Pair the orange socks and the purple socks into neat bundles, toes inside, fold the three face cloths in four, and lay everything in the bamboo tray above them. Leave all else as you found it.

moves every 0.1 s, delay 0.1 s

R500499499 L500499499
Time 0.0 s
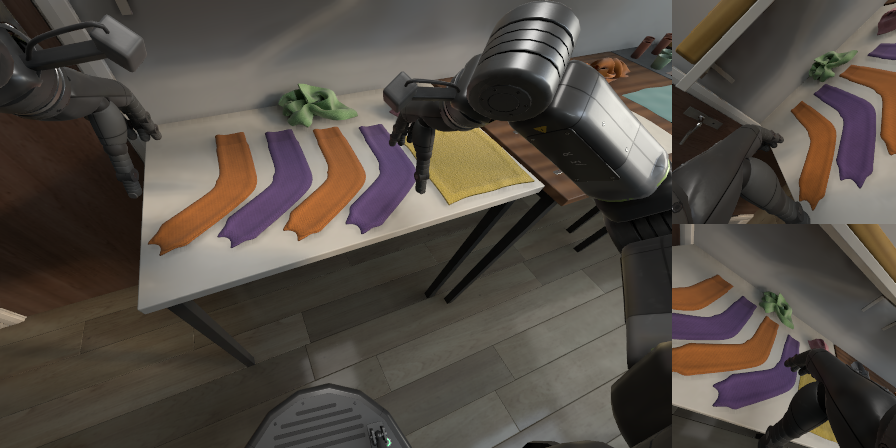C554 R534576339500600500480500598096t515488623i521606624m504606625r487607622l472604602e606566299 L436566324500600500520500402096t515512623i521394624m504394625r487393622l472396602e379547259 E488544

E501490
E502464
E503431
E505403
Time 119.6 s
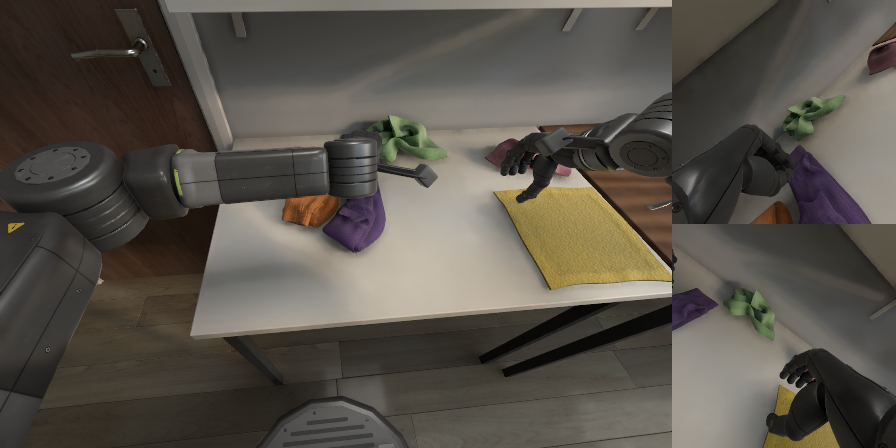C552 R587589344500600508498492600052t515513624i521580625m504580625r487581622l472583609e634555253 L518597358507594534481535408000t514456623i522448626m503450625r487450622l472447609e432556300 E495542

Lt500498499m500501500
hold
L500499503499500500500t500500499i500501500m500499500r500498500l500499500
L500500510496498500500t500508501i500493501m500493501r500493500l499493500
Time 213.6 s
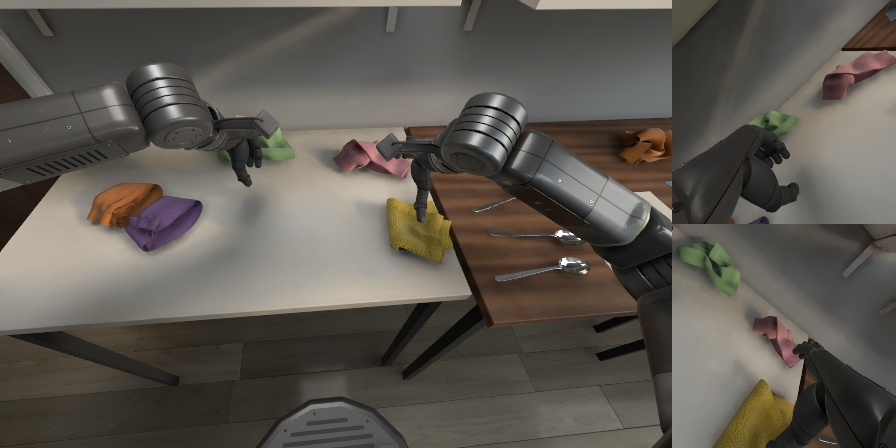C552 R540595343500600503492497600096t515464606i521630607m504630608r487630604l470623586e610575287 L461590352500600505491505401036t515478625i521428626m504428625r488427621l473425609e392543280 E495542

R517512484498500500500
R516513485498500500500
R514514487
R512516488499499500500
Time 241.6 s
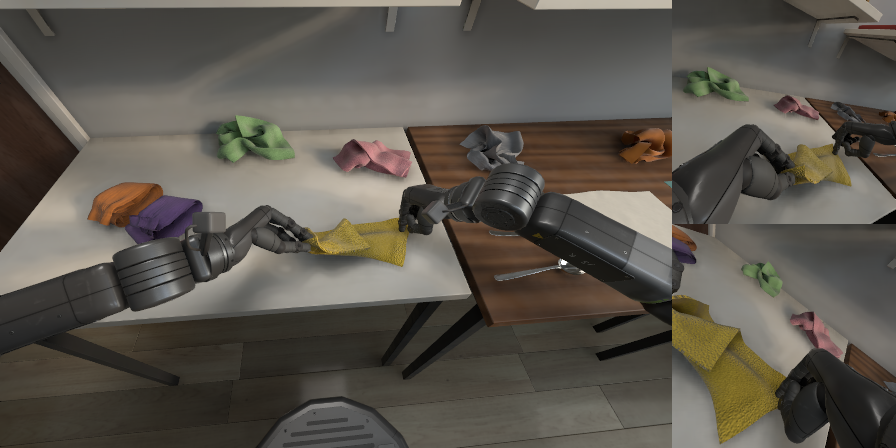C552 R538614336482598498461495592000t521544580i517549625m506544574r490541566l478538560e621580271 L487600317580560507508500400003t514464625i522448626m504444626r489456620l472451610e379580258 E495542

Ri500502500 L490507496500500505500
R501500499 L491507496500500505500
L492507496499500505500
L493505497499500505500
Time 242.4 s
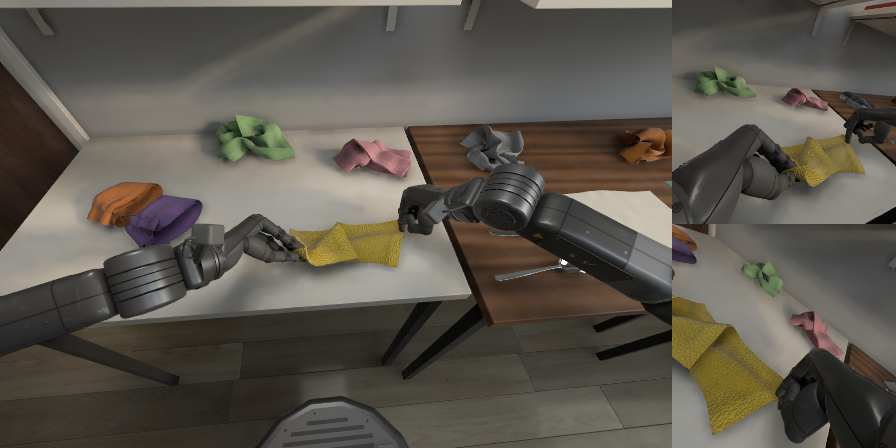C552 R538614336482598498461495592000t521544580i517548624m506544574r490541566l478538560e622580271 L483605315574566506508500400003t514464625i522448626m503444626r489456620l472451610e377578256 E495542

Ri501493498
Ri501494498
Ri500499500
Ri500503501 L500499499
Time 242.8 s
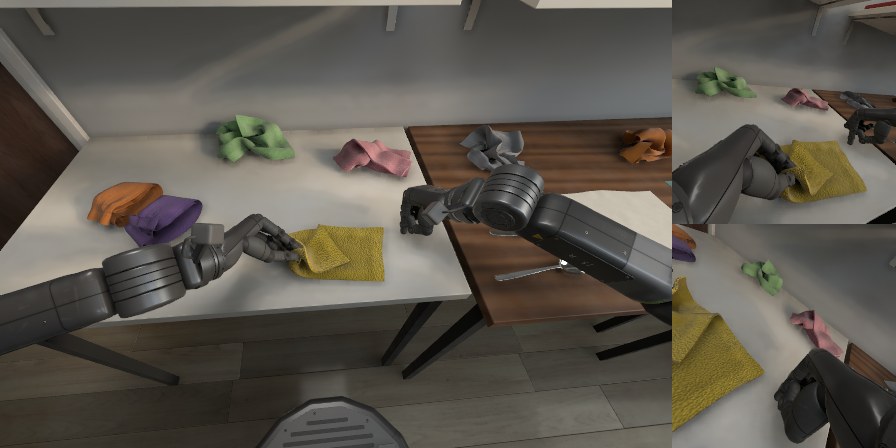C552 R539614336482598498461495592000t521544580i518543623m506544574r490541566l478538560e622580270 L483605315574567506508500400003t514464625i522448626m503444626r489456620l472451610e377578255 E495542

R500500498
Ri500502501
hold
hold
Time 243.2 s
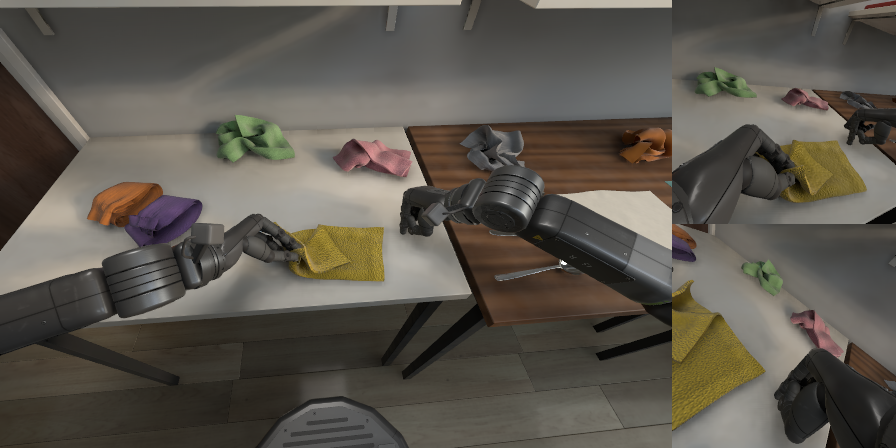C552 R539615336482598498461495592000t521544580i518546624m506544574r490541566l478538560e622580270 L483605315574567506508500400003t514464625i522448626m503444626r489456620l472451610e377578256 E495542

R499500499i499502501
hold
R499501499
R500500499
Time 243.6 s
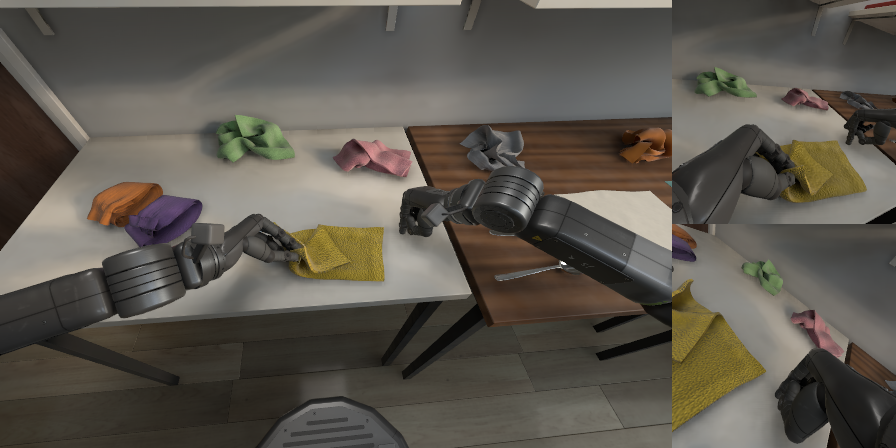C552 R539615335482598498461495592000t521544580i517547624m506544574r490541566l478538560e622580270 L483605315574567506508500400003t514464625i522448626m503444626r489456620l472451610e377578256 E495542

L499500499
R500500499 L497501498500500498500
R500501499 L494503497500500497500
L492504496501500497500
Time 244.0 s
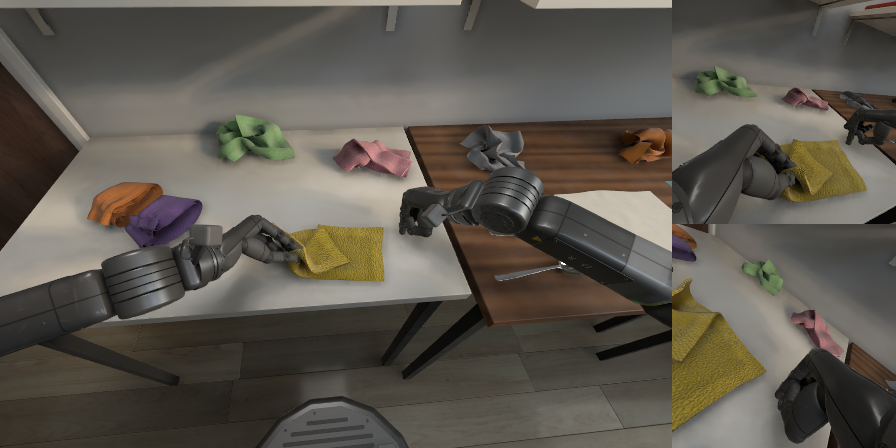C552 R539615336482598498461495592000t521544580i517546624m506544574r490541566l478538560e622580270 L482605315575565506508500400003t514464625i522448626m503444626r489456620l472451610e376578254 E495542

Ri500502501 L492504496501500497500
Ri500503501 L493503496500500497500
L495503497500500497500
Ri499503501 L497501498
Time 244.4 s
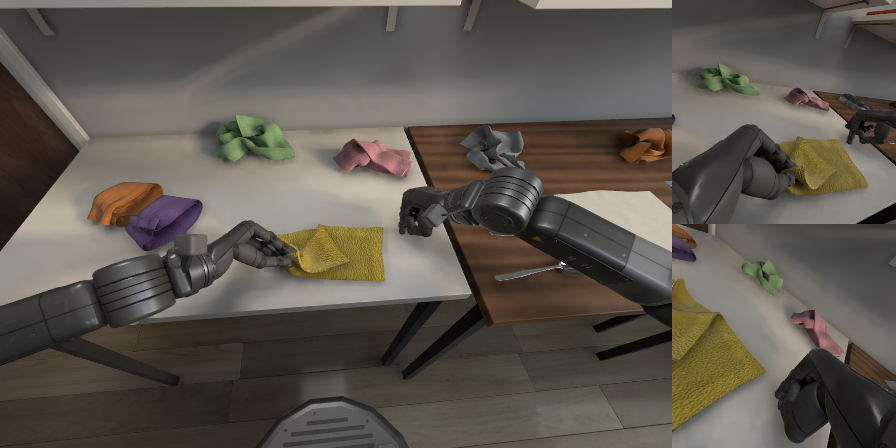C552 R539615336482598498461495592000t521544580i518547624m506544574r490541566l478538560e622580270 L479607314578562506508500400003t514464625i522448626m503444626r489456620l472451610e374578249 E495542

Ri499502501
hold
Ri499503501
Ri500502501
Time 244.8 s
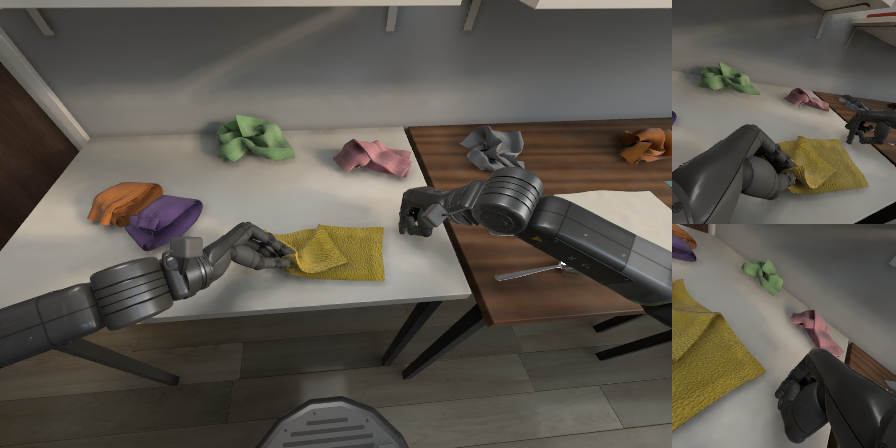C552 R539615336482598498461495592000t521544580i517547624m506544574r490541566l478538560e622580270 L479607314578562506508500400003t514464625i522448626m503444626r489456620l472451610e373578249 E495542

hold
Ri499503501 L501499500
L501500500
L501500500
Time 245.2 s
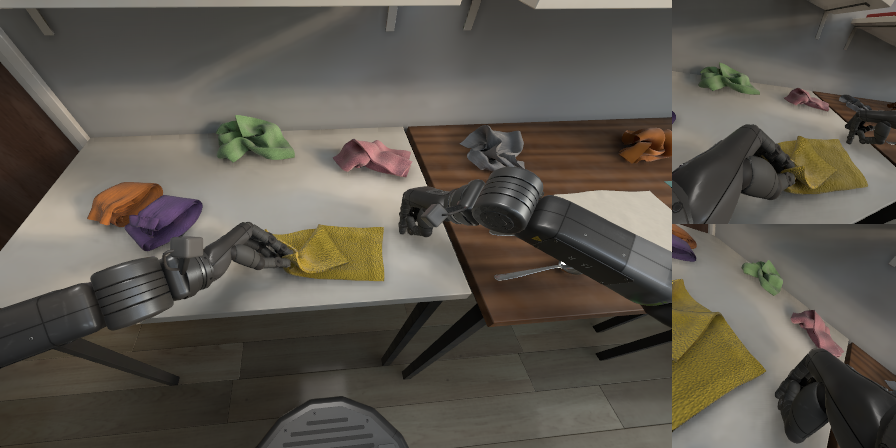C552 R539615336482598498461495592000t521544580i517547624m506544574r490541566l478538560e622580270 L479607314578562506508500400003t514464625i522448626m503444626r489456620l472451610e374578249 E495542

R500501499
hold
hold
R500492501i499504501 L497499499t504469486i497519491m501509495r499499500l500499500
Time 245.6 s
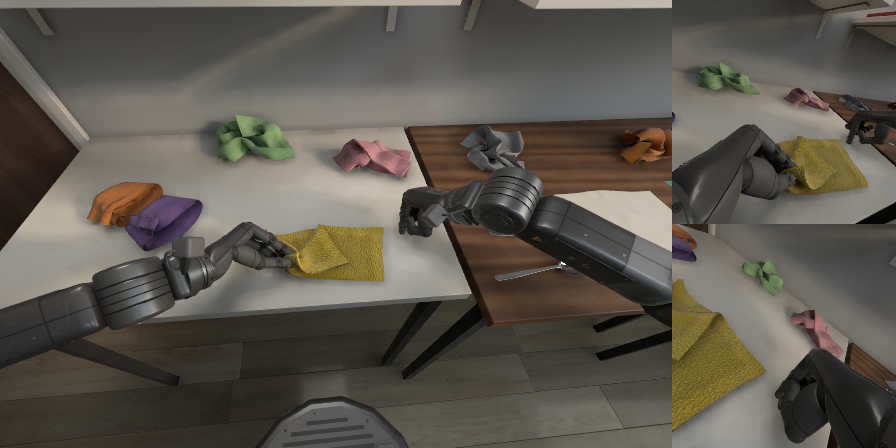C552 R539615336482598498461495592000t521544580i517547624m506544574r490541566l478538560e622580270 L479607314578562506508500400003t514464625i522448626m503444626r489456620l472451610e374579249 E495542

R500484502 L493499498500500499500t503483493i499505498m501501498r499492501l498493501
R500478502i500501500 L489499497t501502498i499491499m501491499r499482502l499484501
R500478500500501500500i500499500 L487499496t500512500i499489499m500487500r499479502l499481500
R499479498501503499500i500501500 L483498496500500501500t501514500i499484499m500488500r500486501l501487499
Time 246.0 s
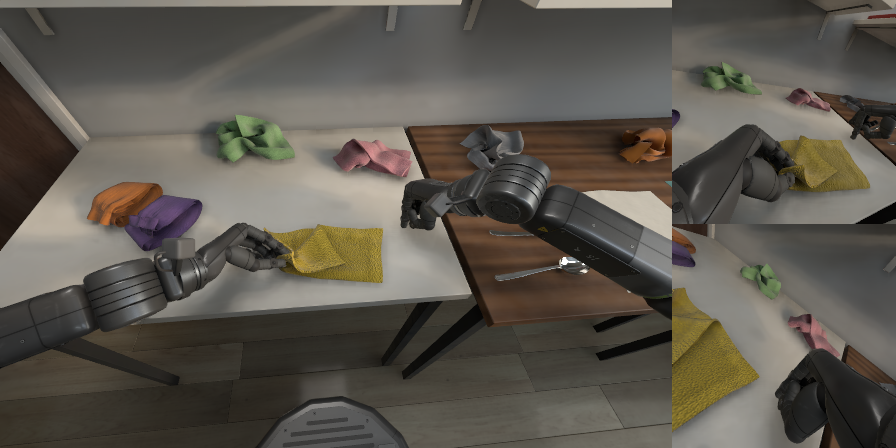C552 R539609336482598498462495592000t521544580i517547624m506544574r490541566l478538560e622578272 L476607313579561506508500400012t515466624i522441625m504436625r487440622l471437611e372576245 E495542

R498480497501505497500i500501500 L480498496i499487499r500492500
R497482495501506496500 L478498496500500502500t500504500i499493500m500498500r500494500l502496499
R496484494501507495500 L478498496500500502500i500499500
R497488494502506496500 L480497497500500503500t500499500m500501500
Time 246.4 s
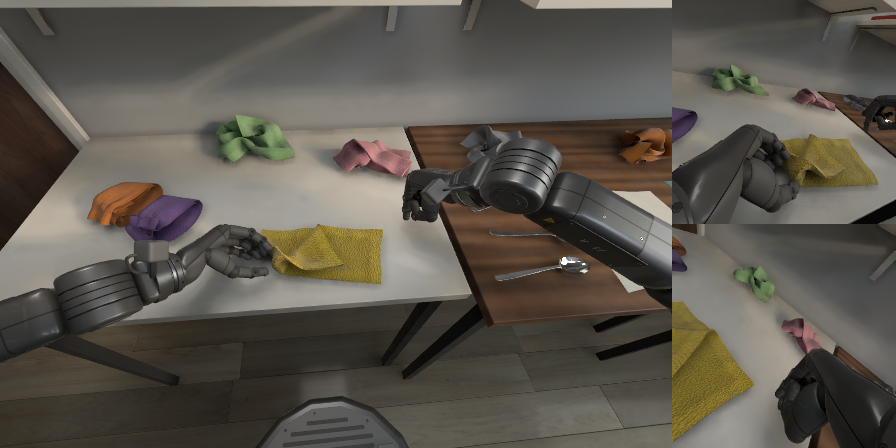C552 R538602335487599501469495595000t521544580i517548624m506544574r490541566l478538560e620576276 L467607312577563506508500400032t515477624i521430625m504430625r487431622l473429609e368570239 E495542

R497491495502505497500 L482496499500500503500l500499500
R498493496501504497500 L485495499499500504500
R497493496501504497500 L486495499499500505500
R497494496501504497500 L487493499500500506500
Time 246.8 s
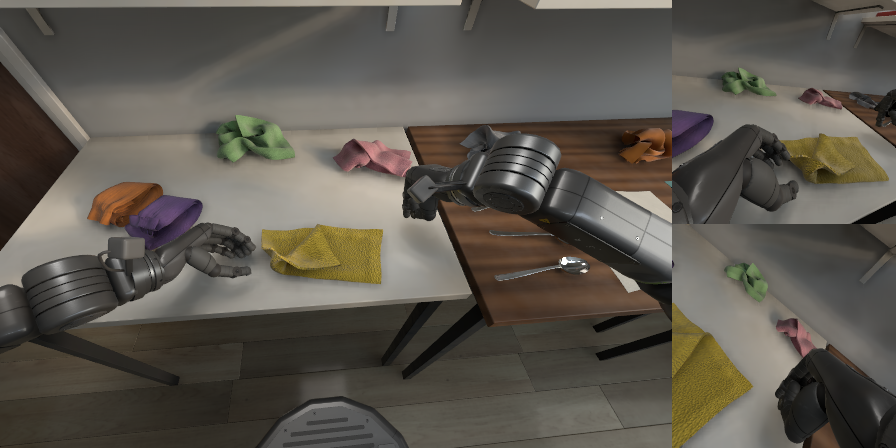C552 R537599334491600503475495597000t521544580i517548624m506544574r490541566l478538560e617576279 L461606312574567506508500400030t515476624i521430625m504431625r487430622l473428609e366565235 E495542

R497494496501503498500 L487492500500500506500
R497495496500503498500 L488491500499500506500
R497495497500503498500 L488490500499500507500
R497495497500503498500 L489489500500500508500
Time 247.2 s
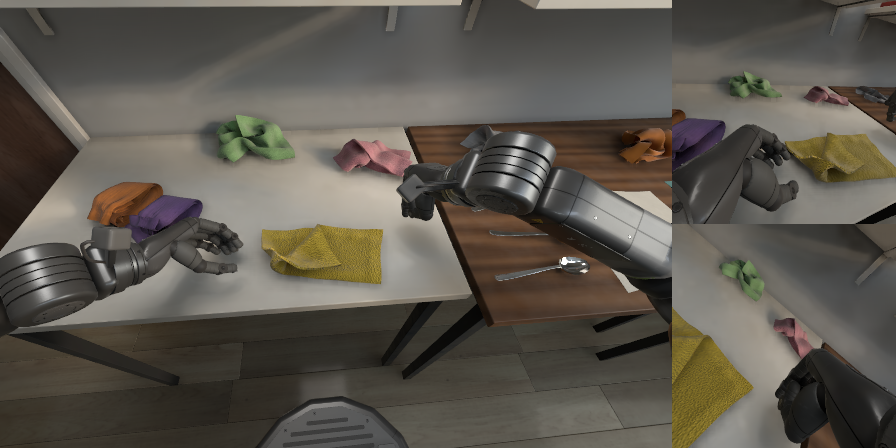C552 R536597333494600504479495598000t521544580i517548624m506544574r490541566l478538560e615576282 L456603312568573505508500400030t515476624i521431625m504431625r487430622l473428609e365562233 E495542

R496495497501502498500 L490488500500500509500
R496496497501502498500 L492487500499500510500
R497497498501502498500 L493487499499500510500
R497497498500502498500 L494486499499500510500
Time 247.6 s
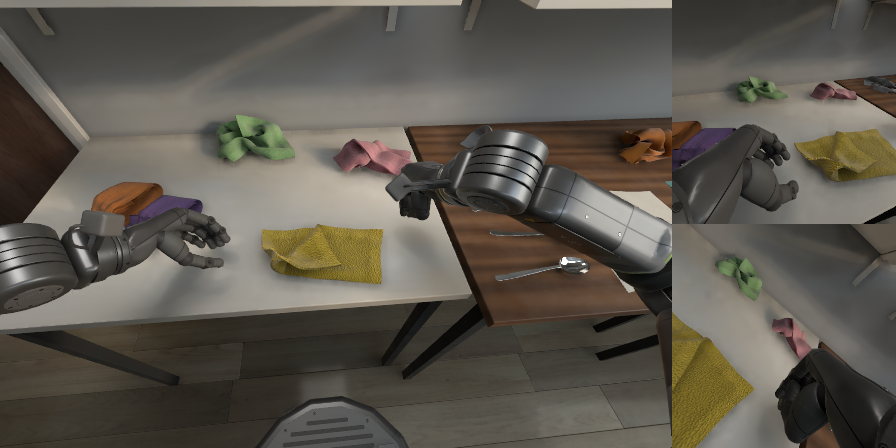C552 R534596332497600505482494598000t521544580i517548624m506544574r490541566l478538560e612576284 L451599312558581505508500400030t515476624i521431625m504431625r487430622l473428609e365560234 E495542

R497498498 L495485499499500511500e501493509
R496498498500501499500 L496483499499500512500e502492513
R497499498 L497484499499500512500
L499489499500500508500
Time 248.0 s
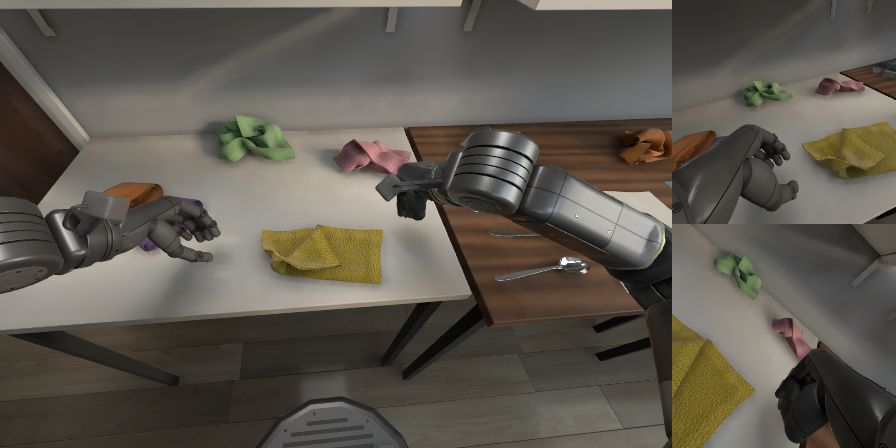C552 R533596332499600505483495598000t521544580i517548624m506544574r490541566l478538560e610576286 L449594312545589504509500400030t515476624i521431625m504431625r487430622l473428609e366557238 E495542

hold
R500498499
hold
hold
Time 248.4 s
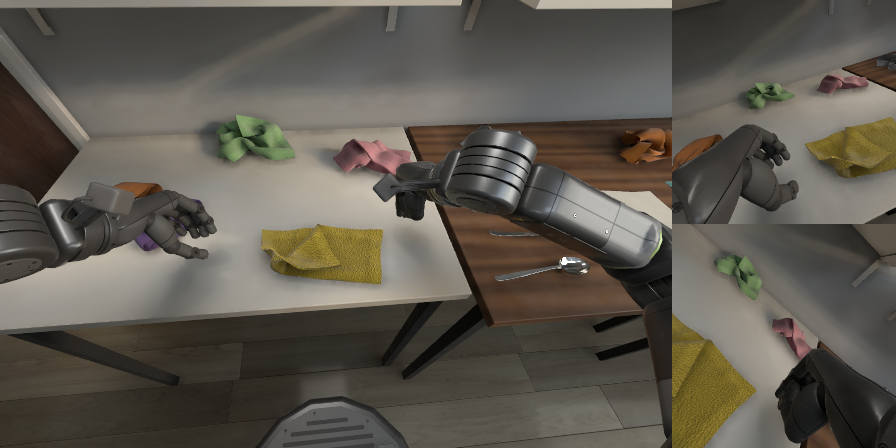C552 R533595331499600505483495598000t521544580i517548624m506544574r490541566l478538560e610576287 L449593312542590504508500400030t515476624i521431625m504431625r487430622l473428609e366557239 E495542

hold
hold
R502499499
hold
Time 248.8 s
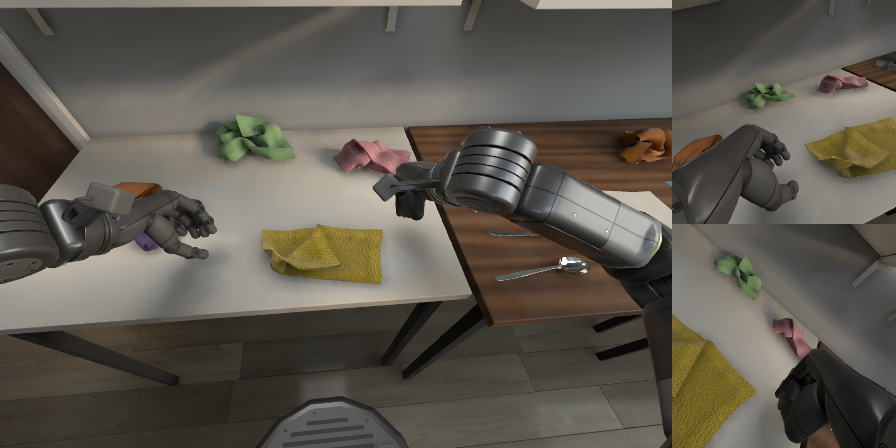C552 R533595331499600505483495598000t521544580i517548624m506544574r490541566l478538560e610576287 L449593312542590504508500400030t515476624i521431625m504431625r487430622l473428609e366557239 E495542

hold
hold
Ri500498500
Rt499500508i499507502m500500504r500499501
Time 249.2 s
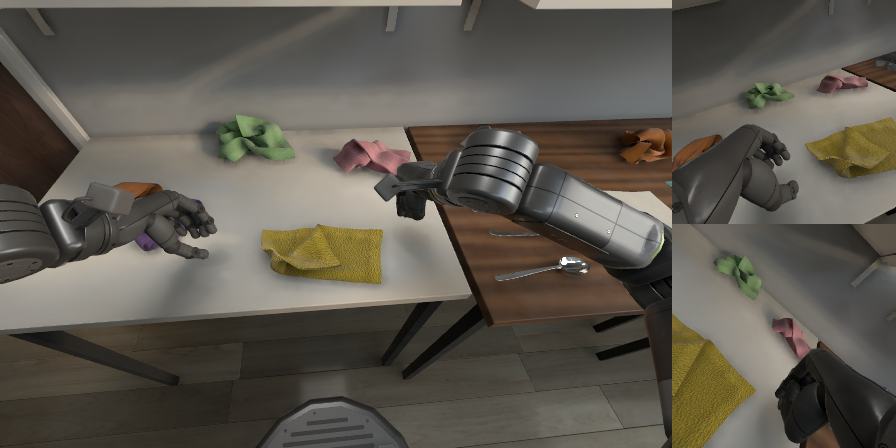C552 R533595331499600505483495598000t521544580i517548624m506544574r490541566l478538560e610576286 L449593312542590504508500400030t515476624i521431625m504431625r487430622l473428609e366557239 E495542

Rt498493528i499525505m499503521r500498513l500499505
Rt496470542i501546503m498523542r499507537l500501526
Rt495447533i502543499m498555544r497544553l497525546
Rt496452515i503528497m499552528r498561541l493555540
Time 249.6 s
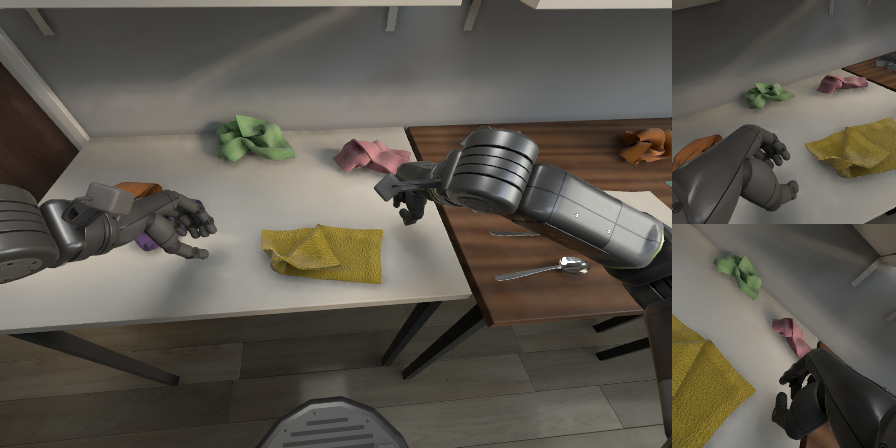C552 R533596331499600505483495598045t517517623i517588628m504566617r489549606l477540588e610576286 L449593312542590504508500400030t515476624i521431625m504431625r487430622l473428609e366557239 E495542

Rt498474501i504518496m500535508r499552517l494563515
Rt499489498m500517500l498538498
Rt500496499r500513498l501515494
Ri500502499l500506497
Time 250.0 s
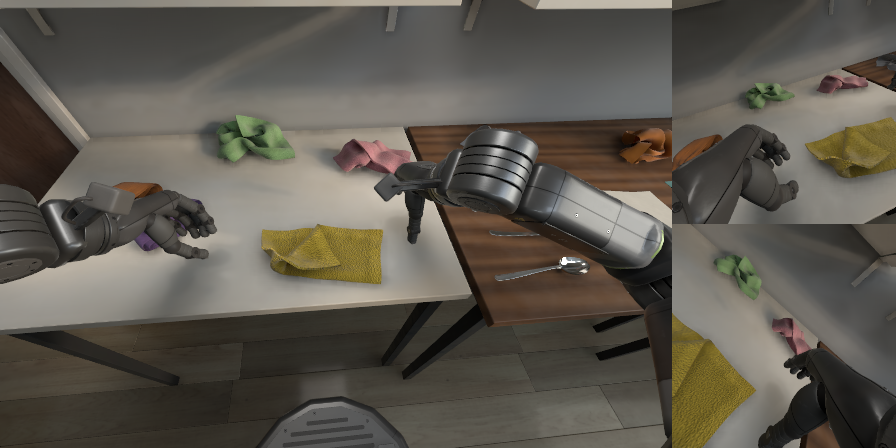C552 R533596331499600505483495598096t515488623i521605624m504605625r488602623l472600605e610576286 L449593312542590504508500400030t515476624i521431625m504431625r487430622l473428609e366557239 E495542

hold
R500499499t500503501i500498501m500497500r500498499l500499500
R496499497t500508501i500494500m500491500r500492500l501494503
R490499494t500511501i500490500m500488500r500489500l501493504
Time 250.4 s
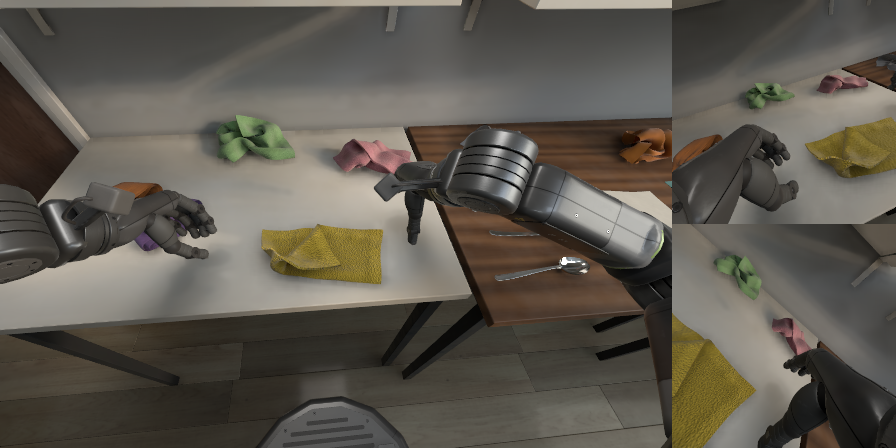C552 R533596331499600505483495598096t515491624i521601626m504602625r488602622l472600604e610576287 L449593312542590504508500400030t515476624i521431625m504431625r487430622l473428609e366557239 E495542

R485499491501499499500t500512500i500489500m500488500r500488500
R483499490501498499500t500511500i500489500m500488500r500489500l500494503
R482500489t500512500i500489500m500488500r500489500l500491503
R481500489500498501500t500514500i500489500m500488500r500488500l500488502
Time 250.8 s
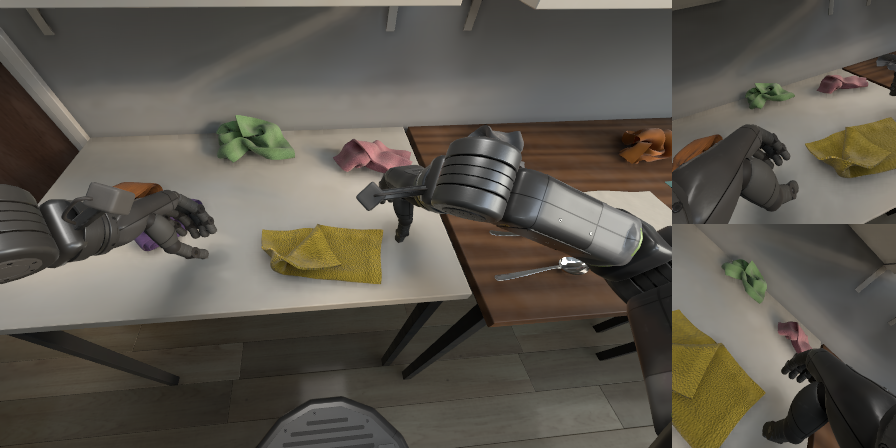C552 R526596328499600506481494598065t515506624i521586626m504586625r488588622l473592608e605577291 L449593312542590504508500400030t515476624i521431625m504431625r487430622l473428609e366557239 E495542

R480500488t500513500i500489500m500488500r500488500l500489501
R479499487501498500500t500511500i500488500m500488500r500488500l500489500e483498513
R478499487501498500500t500509500i500494500m500495500r500493500l500489500e483491514
R477499488501498500500t500502500i500494500m500495500r500495500l500496500e484486515
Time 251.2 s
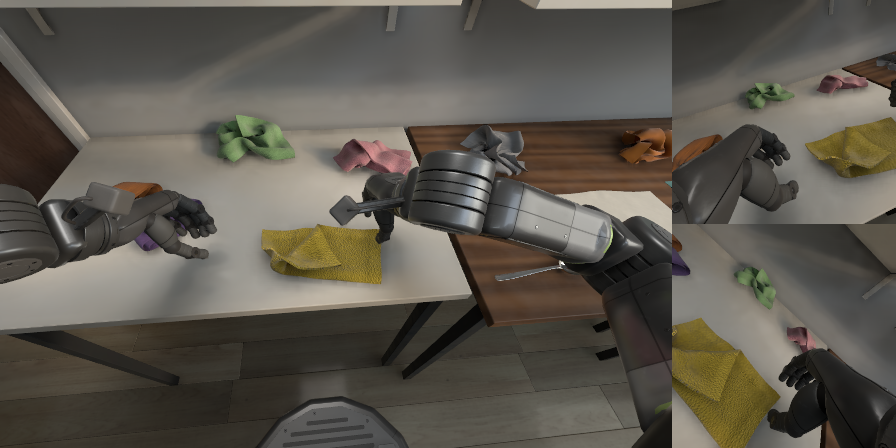C552 R518596323499600507479493598037t515521624i521572626m504572625r488573622l473576609e598576295 L449593312542590504508500400030t515476624i521431625m504431625r487430622l473428609e366557239 E495542

R478500488501498500500t500503500m500497500r500496500l500496500e484485514
R478500488501498500500m500499500r500497500e483485514
R478500488501498501500t500510498i500494498m500497499e482484513
R479500488501498501500t500501500i500499500m500499500e482483512
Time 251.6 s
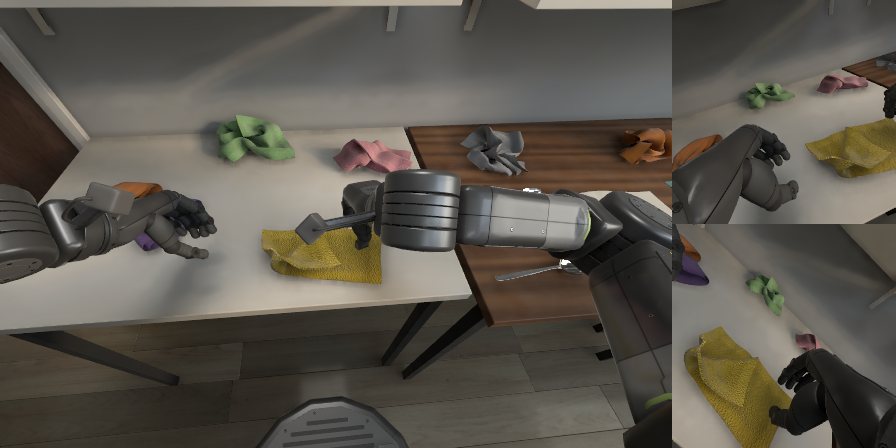C552 R509596319499600508476492597030t515525624i521568625m504570625r488570622l473572609e591570301 L449593312543590504508500400030t515476624i521431625m504431625r487430622l473428609e366557239 E495542

R479501488i500501500e481484512
R480502489501498500500t500497501i500503501e480490510
R481506490e481492509
R483508491500498500500e483492507
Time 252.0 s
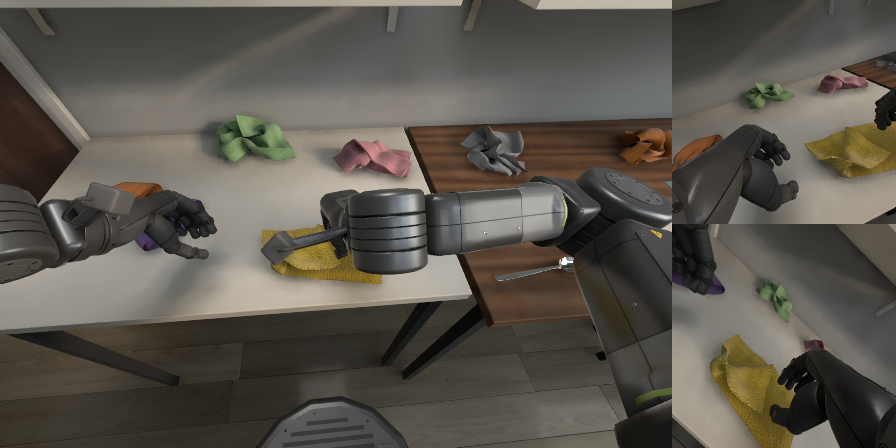C552 R500598315498600509474491596030t515524625i521569626m504569625r488570622l473572609e584565305 L449593312543590504508500400030t515476624i521431625m504431625r487430622l473428609e366557239 E495542

R485510492e484495506
R486509492501498501500
R487509493
R489508494e488499503
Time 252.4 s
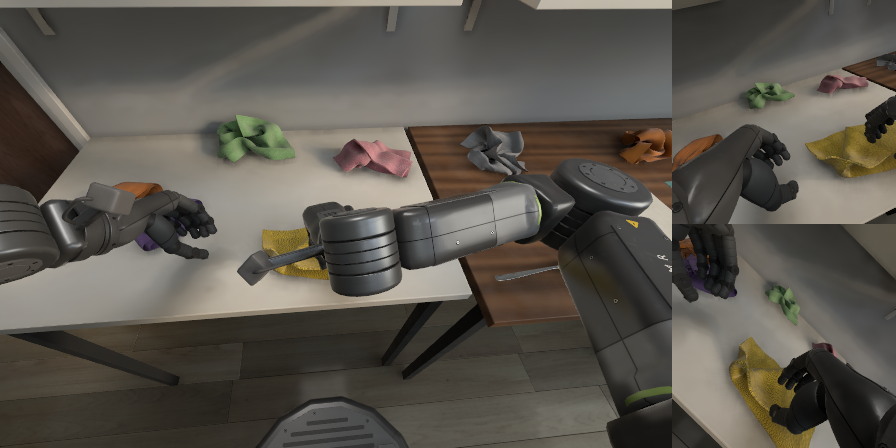C552 R494602312498599510472490595030t515525625i521569626m504569625r488570622l473572609e578565307 L449593312543590504509500400030t515476624i521431625m504431625r487430622l473428609e366557239 E495542

R494505496e492496503
hold
hold
hold
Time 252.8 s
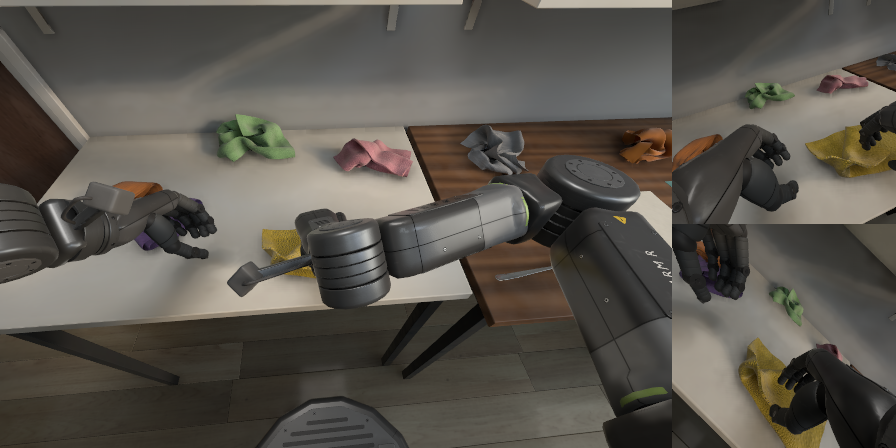C552 R493603311497599510472490595030t515525625i521569626m504569625r488570622l473572609e576564308 L449592312543590504508500400030t515476624i521431625m504431625r487430622l473428609e366557239 E495542

R501499499
L498498500500501501500
R501501499 L493497500500502502500
R501503500 L487495500500502503500
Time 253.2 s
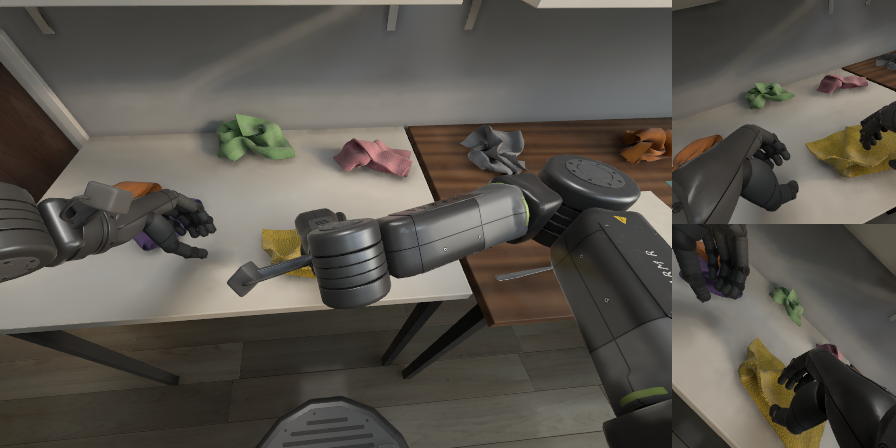C552 R493603311497599510472490595030t515525625i521569626m504569625r488570622l473572609e576564308 L448592312542591503507500400030t515476624i521431625m504431625r487430622l473428609e366557238 E495542

R501504500 L484495500500502504500
R501504499 L482494500500503505500
R501504499 L480494500500504506500
R501504499 L478493500500504506500
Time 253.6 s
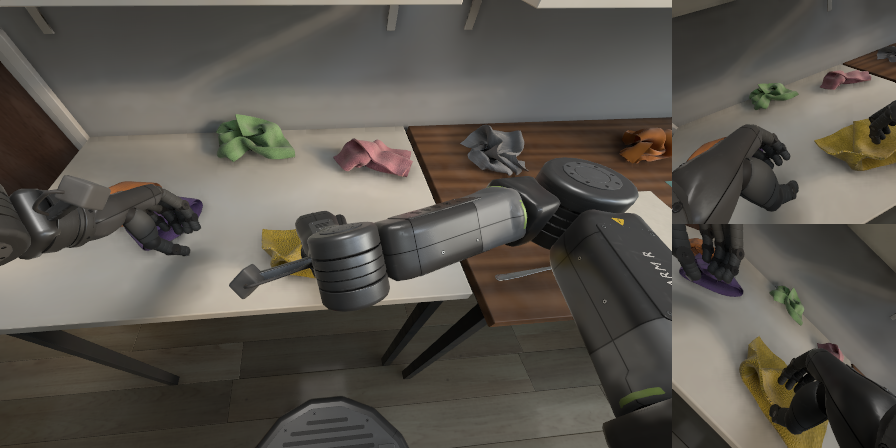C552 R493605311497599510472490595030t515525625i521569626m504569625r488570622l473572609e576565308 L440590312536593502503501400030t515476624i521431625m504431625r487430622l473428609e365555234 E495542

R501504500500499500500 L478493501500503506500
R501505500 L477492500500504506500
R501505500 L477493500500504506500
R501505499 L477493500500504506500
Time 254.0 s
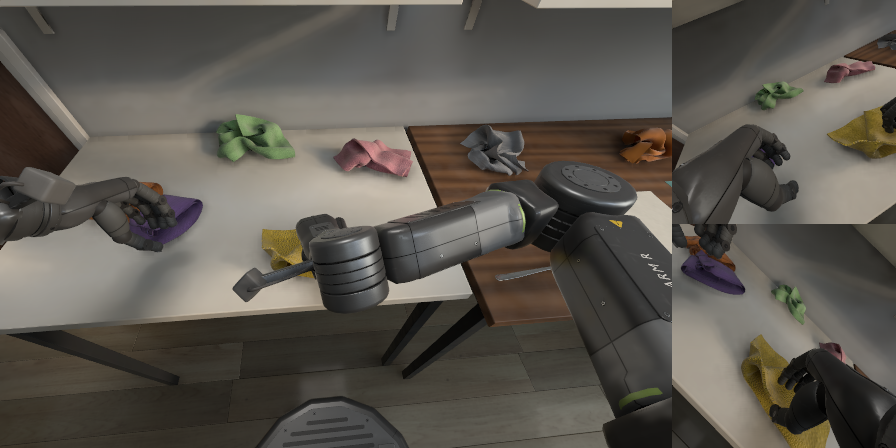C552 R493607312497599510471490595030t515525625i521569626m504569625r488570622l473572609e577566307 L431588313529596500498501400030t515476624i521431625m504431625r487430622l473428609e365553229 E495542

R501504499 L478493501500503506500
R501504500 L479493500500503506500
R501504500 L480493500500503505500
R501503500 L483494500500503505500
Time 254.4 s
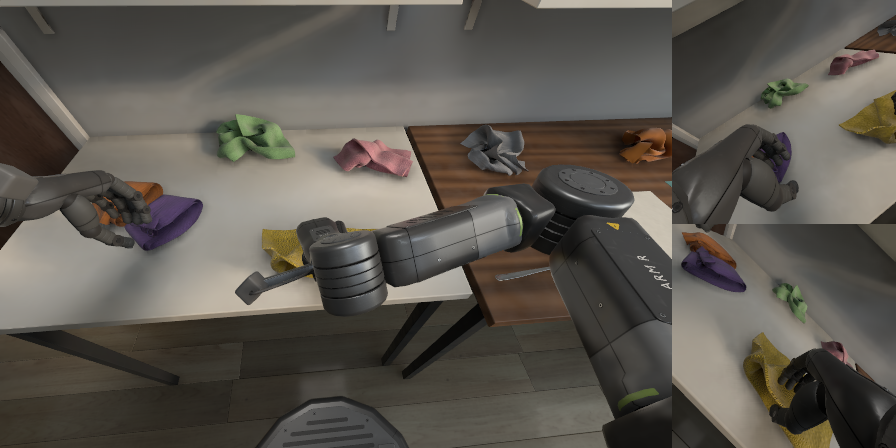C552 R493609312498599510471490595030t515525625i521569626m504569625r488570622l473572609e577567307 L422586313521598499493500400030t515476624i521431625m504431625r487430622l473428609e364553226 E495542

R501503499 L485495500500503504500
R501502499 L489496500500502503500
hold
L500498499
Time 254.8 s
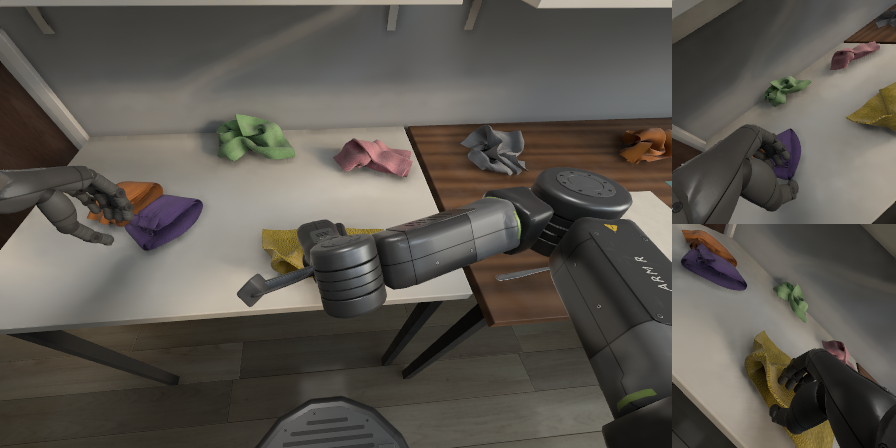C552 R493610312497599510471490595030t515525625i521569626m504569625r488570622l473572609e577568307 L417585313517598498491500400030t515476624i521431625m504431625r487430622l473428609e364552225 E495542

hold
hold
hold
hold
